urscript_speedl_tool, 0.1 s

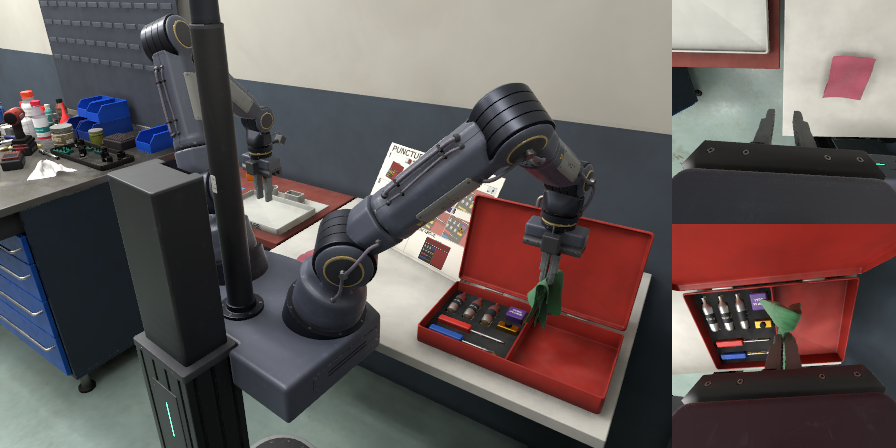R 429 569 877, -1 100 0, 81 0 -58, 3. L -217 558 1309, 0 100 0, 77 0 -64, 26. Base. Camera 741, -1 45 89, 100 2 0

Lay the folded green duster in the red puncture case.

speedl(in_tool([0.020, 0.022, 0.142, 0.00, 0.00, 0.00]), a=5) # right
rq_move(255) # right
speedl(in_tool([0.000, 0.000, 0.000, 0.00, 0.00, 0.00]), a=5) # left
rq_move(196) # left
set_base([0.000, 0.000, 0.00])
